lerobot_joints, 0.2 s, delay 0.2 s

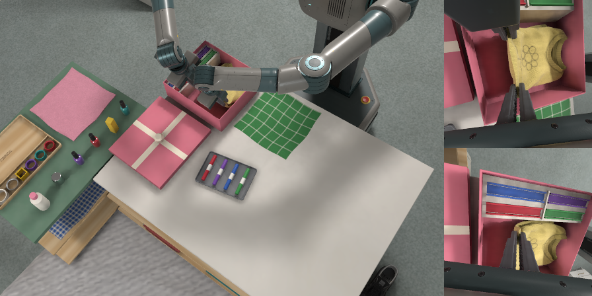R joints 103 39 -109 86 -63 88 -43, 607 -253 74, -29 10 -95, -95 5 30, 7. L joints 93 -7 -93 54 111 -95 -32, 613 -134 74, -30 -4 -95, -95 6 30, 7. Torso joints 591. Base. Camera 1302 512 1527, -32 -33 -89, -59 80 -8
{"right_j1.pos": 103.0, "right_j2.pos": 39.3, "right_j3.pos": -108.9, "right_j4.pos": 86.1, "right_j5.pos": -63.4, "right_j6.pos": 88.3, "right_j7.pos": -43.5, "right_grip.pos": 5, "left_j1.pos": 93.1, "left_j2.pos": -7.0, "left_j3.pos": -93.1, "left_j4.pos": 53.7, "left_j5.pos": 110.6, "left_j6.pos": -95.4, "left_j7.pos": -31.7, "left_grip.pos": 5, "t1.pos": 591.3, "forward.pos": 0.0, "left.pos": 0.0, "turn_left.pos": 0.0}

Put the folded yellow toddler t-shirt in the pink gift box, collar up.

{"right_j1.pos": 102.1, "right_j2.pos": 38.6, "right_j3.pos": -110.3, "right_j4.pos": 85.3, "right_j5.pos": -66.5, "right_j6.pos": 84.2, "right_j7.pos": -44.4, "right_grip.pos": 5, "left_j1.pos": 91.9, "left_j2.pos": -7.6, "left_j3.pos": -94.2, "left_j4.pos": 52.0, "left_j5.pos": 107.5, "left_j6.pos": -92.5, "left_j7.pos": -33.7, "left_grip.pos": 5, "t1.pos": 590.7, "forward.pos": -0.2, "left.pos": -0.1, "turn_left.pos": 0.0}
